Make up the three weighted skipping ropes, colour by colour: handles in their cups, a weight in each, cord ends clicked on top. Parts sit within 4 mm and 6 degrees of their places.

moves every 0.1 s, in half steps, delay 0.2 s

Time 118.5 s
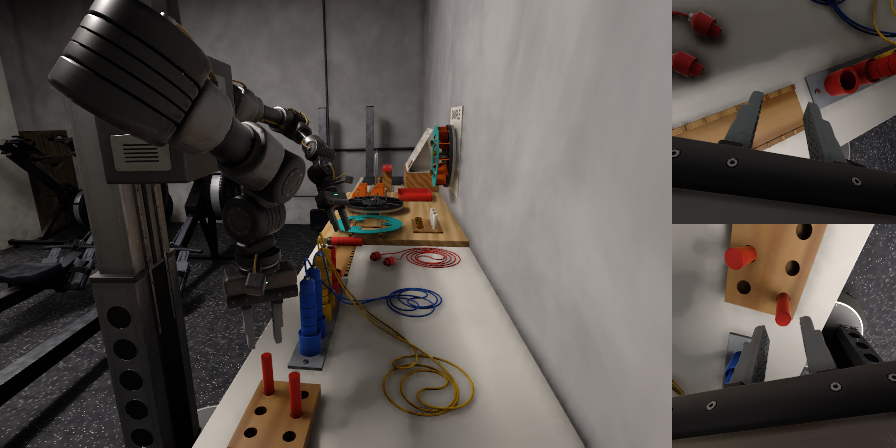C516 R470593391500600500407500464033e458493339 L509591553528586457440481422042e462505633

L535538634536466544500
L536542636537466545500
L532542625535468545500
L529540608532470540500
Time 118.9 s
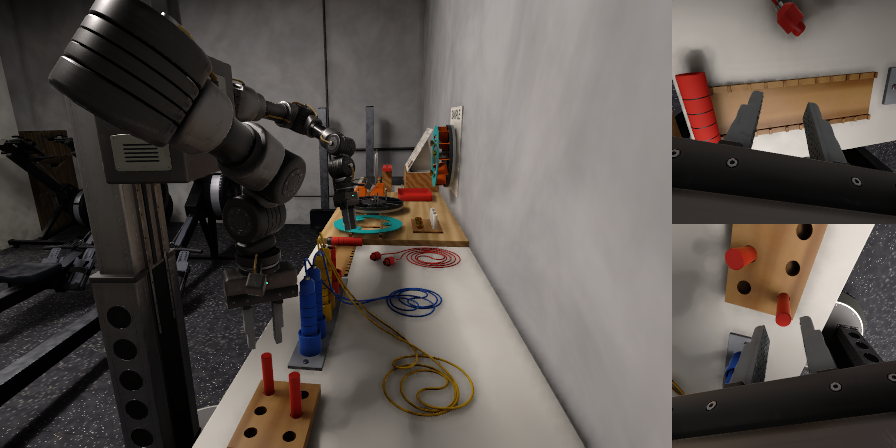C516 R470593391500600500407500464033e458493339 L516599580507598483465487407042e472501628

L520536580527476531500
L514530552520484523500
L507522528512490514500
L501512511
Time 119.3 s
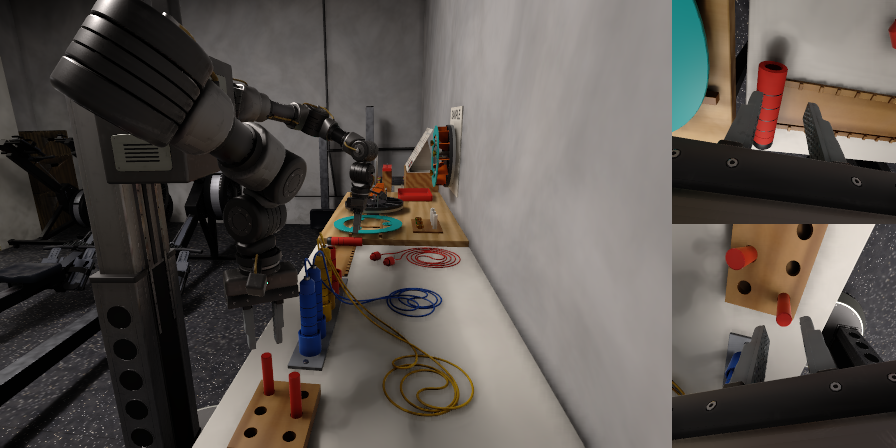C516 R470593391500600500407500464033e458493339 L520606597486599500483498401042e484504617

hold
hold
hold
hold
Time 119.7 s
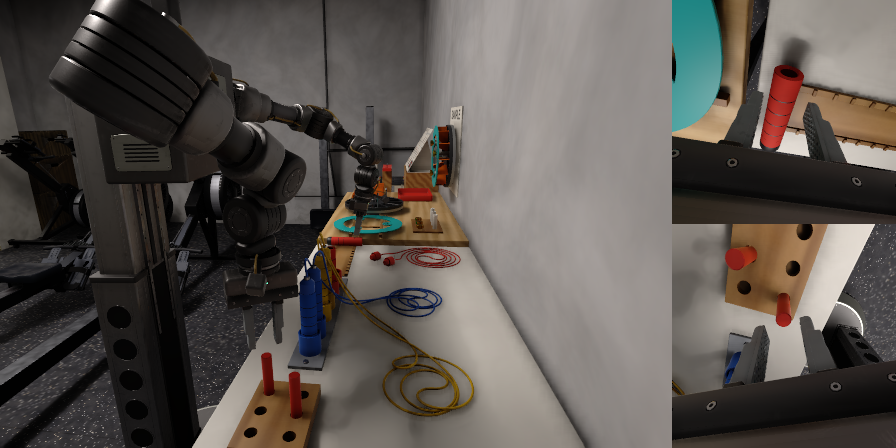C516 R470593391500600500407500464033e458493339 L520608598483599502485500401042e485505615

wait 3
L502500499
hold
hold
L498500501501500502500
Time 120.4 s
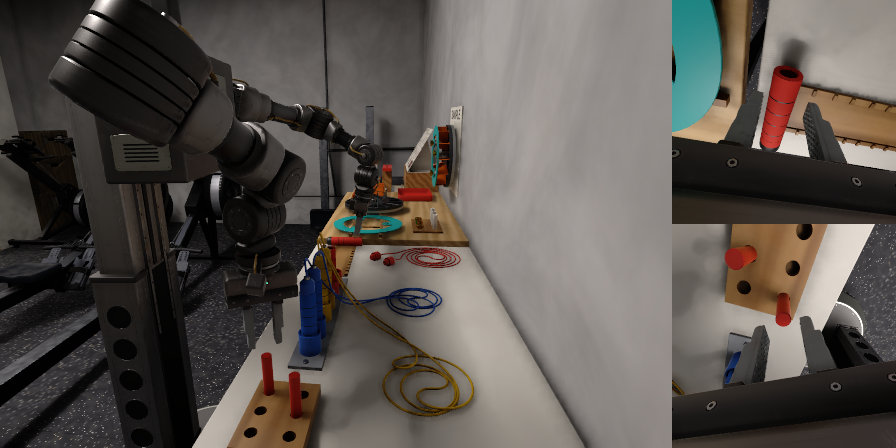C516 R470593391500600500407500464033e458493339 L521608598483599502485500401042e486505615

L498504501
L498524501
L499544503
L499552503
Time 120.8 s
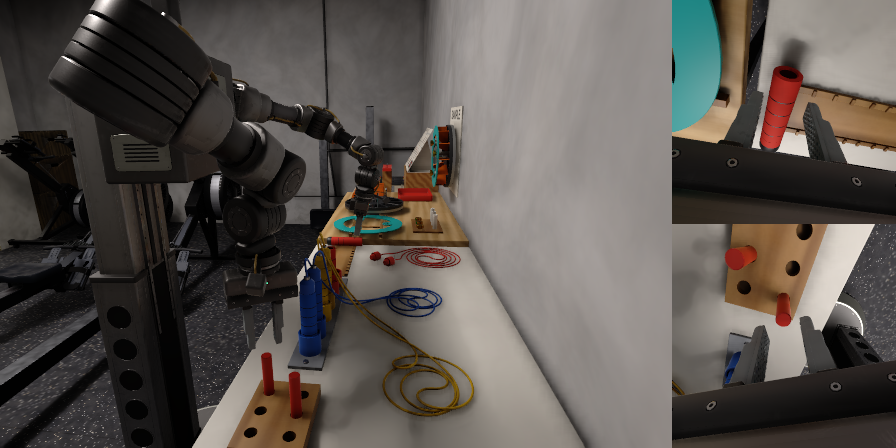C516 R470593391500600500407500464033e458493339 L521609598483598503485500401042e486506614

L500546500500500500495
L500528500
L500510500500500500495
L500500500499500498495
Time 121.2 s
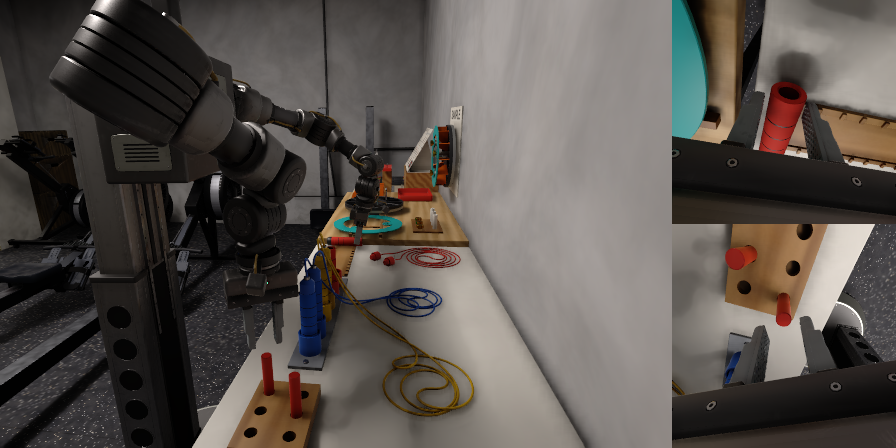C516 R470593391500600500407500464033e458493339 L520618598482598503485500401037e487512611

L498500501500500500495
hold
L500498500502500499495
L500484500502500499495
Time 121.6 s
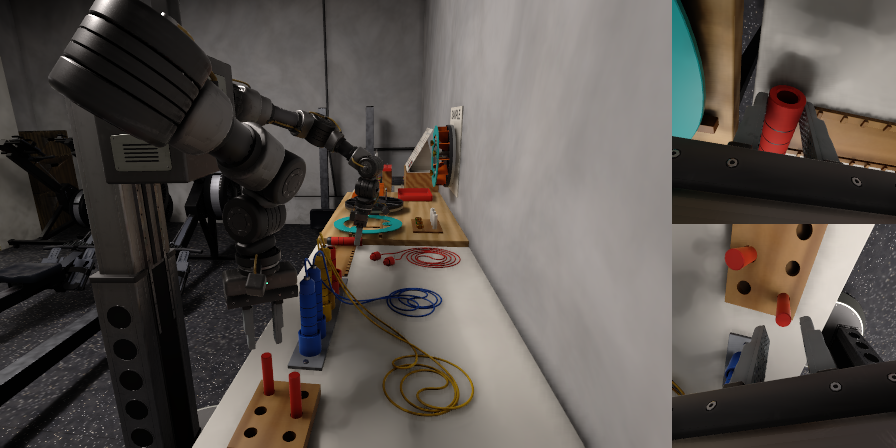C516 R470593391500600500407500464033e458493339 L520618599482598503485500401033e487512611

L500468496499502498504
L495454471492506491500
L488446442486510480500
L483444413478516464500
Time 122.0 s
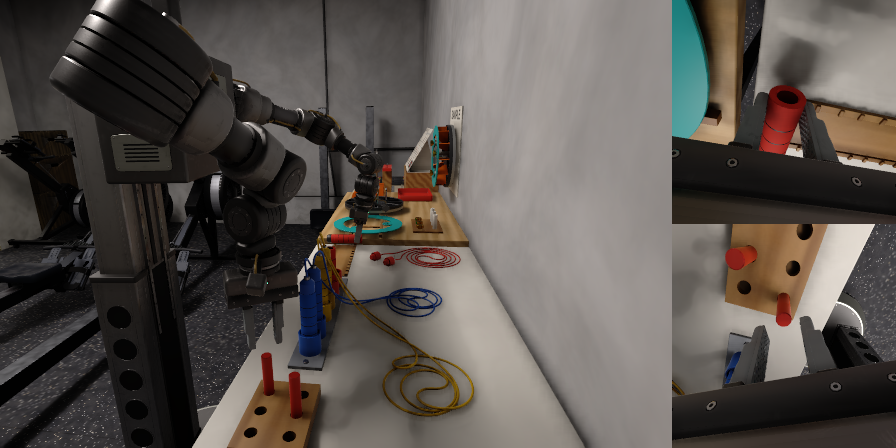C516 R470593391500600500407499464033e458493339 L520613597485599502483499401032e485509614

L481444394472520454500e427476567
L478444381469522449500e423484562
L478444377466522448500e429494549
L476446378466524448500
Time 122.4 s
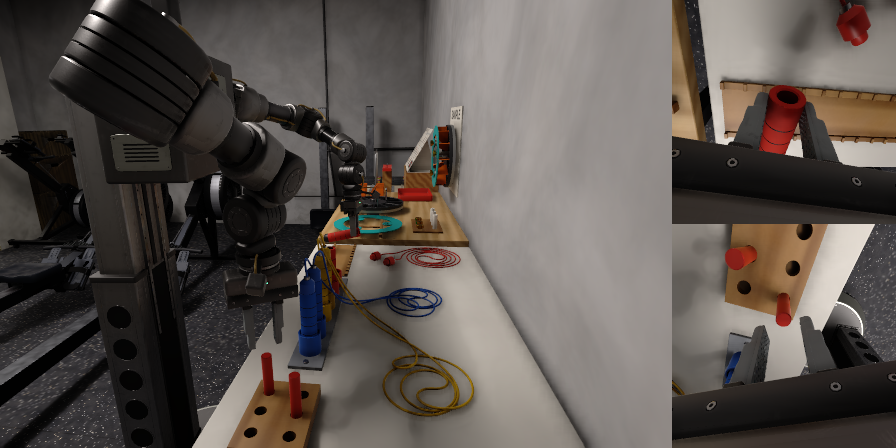C516 R470592391500600500407500464033e458492339 L517602577513598486469490405032e472504627

L475448376466524448500
L475448374468524447500
L475450374468524447500
L472450373468524447500
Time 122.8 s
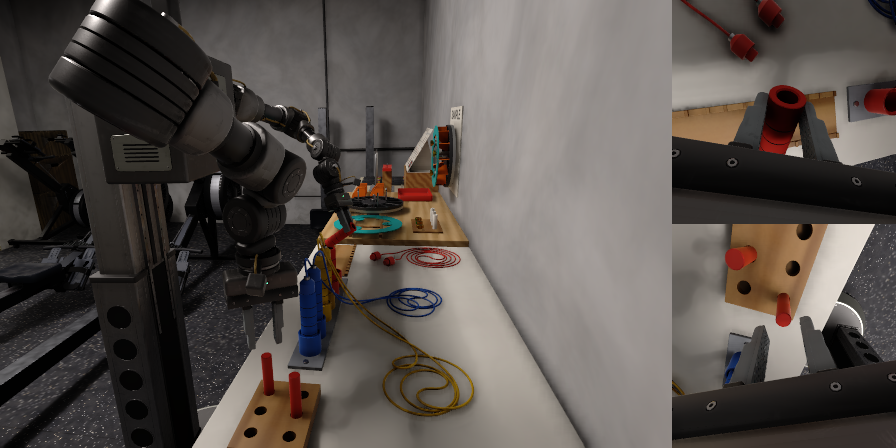C516 R470593391500600500407500464033e458493339 L512591553540583461450484415032e461507633

L472450373467524445500
L471452376467522445500e484592472
L470454379467522445500
L472462390470520451500
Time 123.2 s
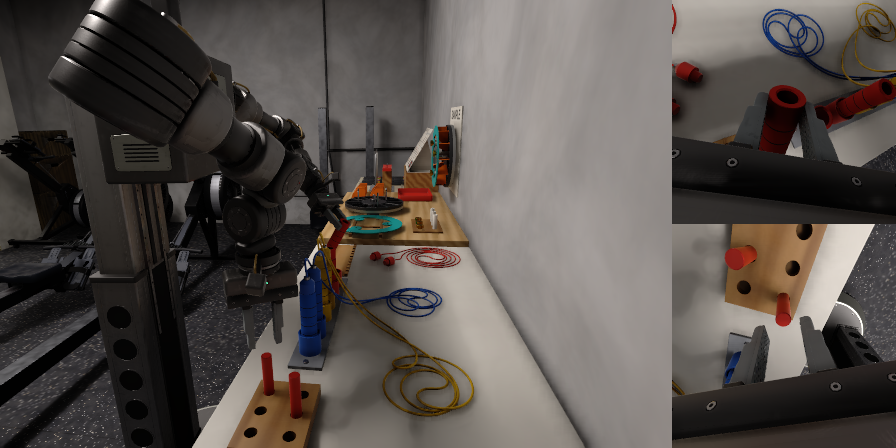C516 R470593391500600500407500464033e458493339 L506581527556553437431488428032e456522631

L474474406474518455500
L479488431480514465500
L485500458487510477500
L493504479492504491500
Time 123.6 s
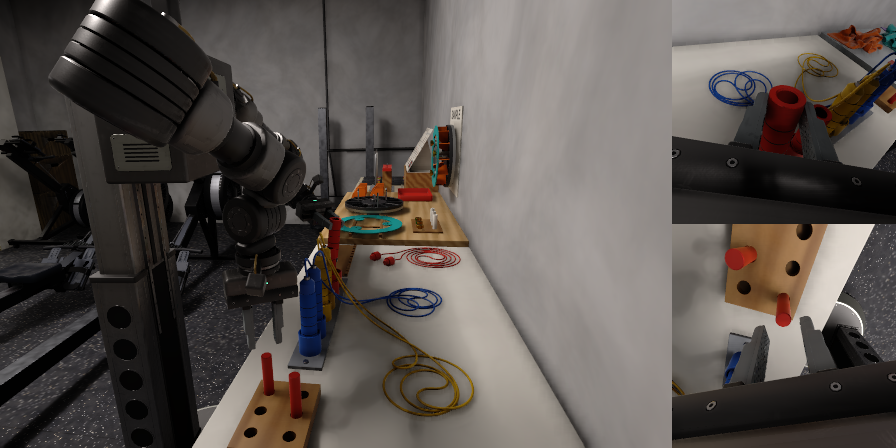C516 R470593390500600500407500464033e458493339 L500576509559523423421498439032e454539621

L496502493497502495500
hold
L500500500
hold
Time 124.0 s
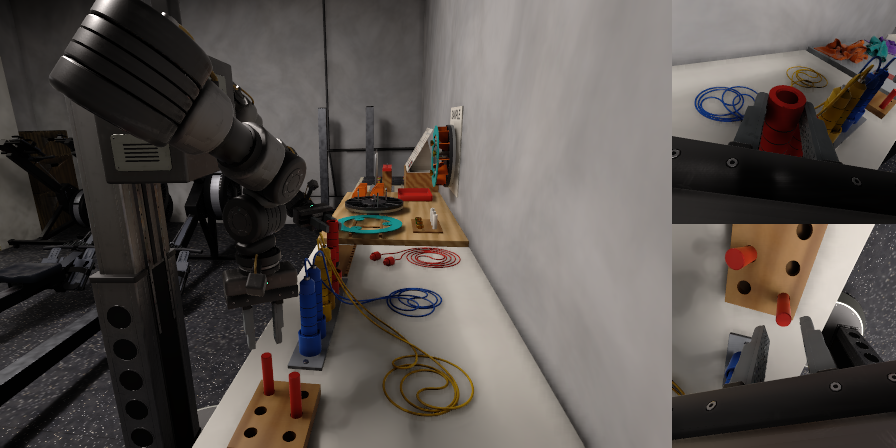C516 R470593391500600500407500464033e458493339 L500576506559517421420501440032e454542619

L500504500
L500512500501500502500
L500522500
L499530498
L500534500
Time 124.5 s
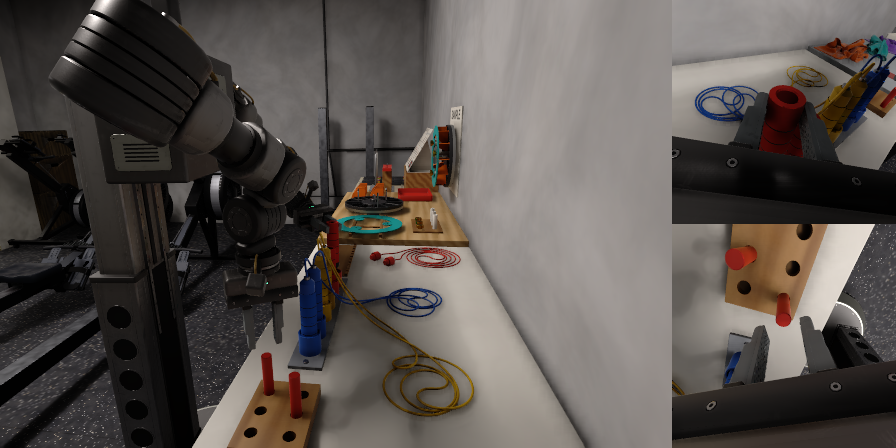C516 R470593391500600500407500464033e458493339 L500578506559518421420500441032e454543619

L500536500e503512489
L498536501
L500536500
L500530500
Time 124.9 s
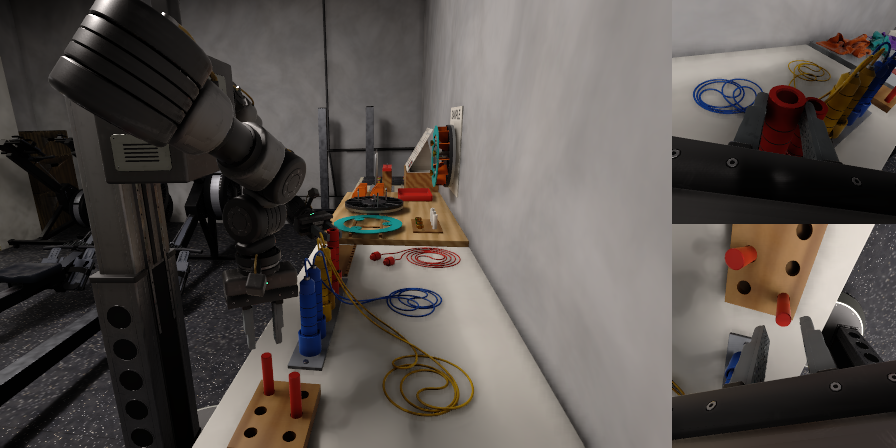C516 R470593391500600500407500464033e458493339 L500584506558518421420500441032e454545617

L500526500
L498516501
L500508500
L500502500
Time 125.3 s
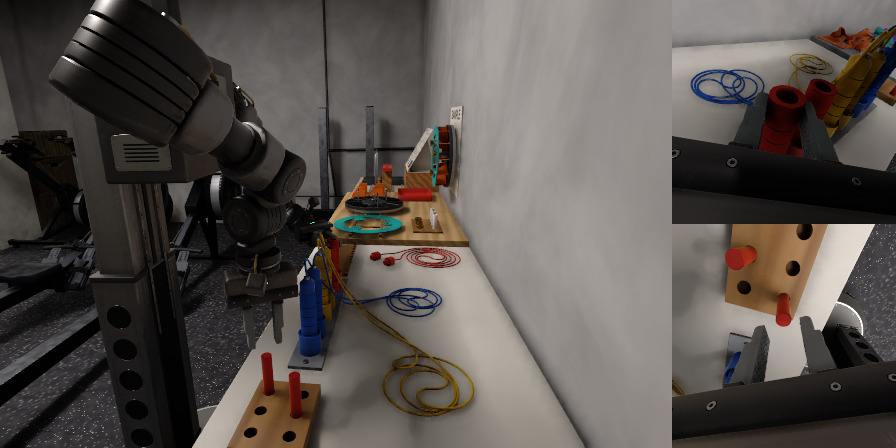C516 R470593391500600500407500464033e458493339 L500590506559518421420500441032e453547615

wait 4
L498500501
hold
hold
hold
R500518500 L498500501501500502490
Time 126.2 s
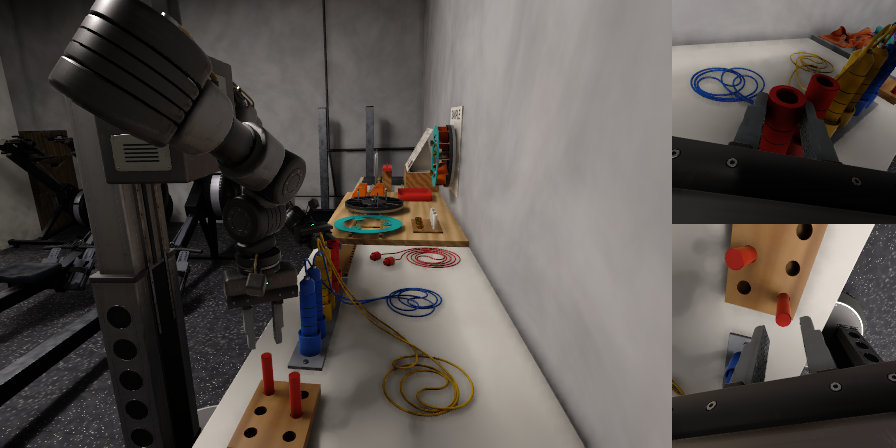C516 R470593391500600500407500464033e458493339 L499591506559518421420500440032e453548615

R500536500
R500542500
R500534500499500498467 L500500500500500500510
R500520500
R500508500
